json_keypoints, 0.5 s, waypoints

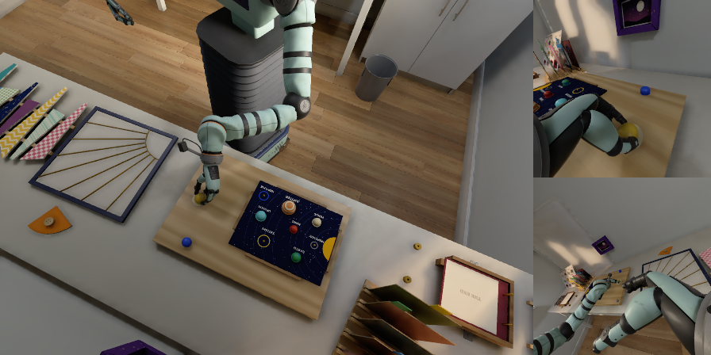R 394 -41 329, -45 86 -24, 88 38 -28, 81, tips 13 -10 103, 18 89 104, 3 90 105. L 599 398 47, 58 -12 -80, -21 -98 0, 14, tips 13 -19 104, 13 -56 105, 6 -36 57. Base. Camera 708 705 807, -35 -25 -90, -69 72 7
{"right": {"points": [447.9, -144.4, 358.0, 349.8, -60.2, 342.9, 438.5, -22.1, 314.7], "thumb": [12.6, -10.3, 103.3], "index": [17.8, 89.0, 104.3], "middle": [3.4, 89.6, 105.3]}, "left": {"points": [529.5, 412.6, 143.2, 596.0, 381.2, 46.8, 603.0, 414.6, 46.8], "thumb": [13.0, -19.2, 104.0], "index": [12.6, -55.8, 104.9], "middle": [5.6, -36.3, 56.6]}, "base": [0.0, 0.0, 0.000]}

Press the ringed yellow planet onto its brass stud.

{"right": {"points": [447.9, -144.3, 358.0, 349.9, -60.1, 342.9, 438.6, -22.0, 314.7]}, "left": {"points": [512.8, 480.9, 177.4, 583.2, 465.6, 80.9, 584.7, 485.6, 80.9], "thumb": [13.9, -31.5, 101.2], "index": [14.1, -45.3, 102.0], "middle": [5.6, -36.8, 53.4]}, "base": [0.0, 0.2, 0.000]}
